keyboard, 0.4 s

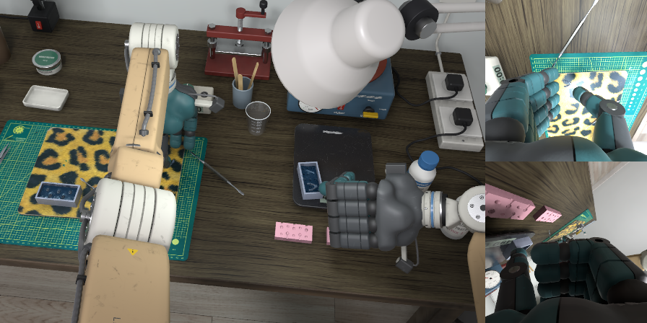R 161 749 471, -89 37 25, -42 -52 -74, 42, tips 0 -97 180, 43 -29 118, 14 -29 118, -14 -29 118, -43 -29 118. L -126 798 634, -2 100 1, -10 1 -100, 27, tips 0 28 180, 43 -25 184, 14 -25 184, -14 -25 184, -43 -25 184. Camera 855, 3 80 60, 100 -4 0

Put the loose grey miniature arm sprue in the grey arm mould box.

L> d1 f1 s1
